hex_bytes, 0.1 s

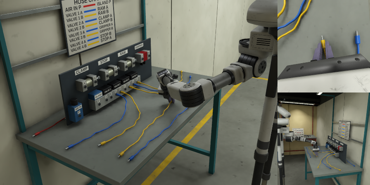R 163 746 1537, 24 87 44, 88 0 -48, 12. Base. Camera 769, -2 41 91, 100 4 0

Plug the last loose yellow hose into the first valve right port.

7F577D76486C7FE742FFB800800800
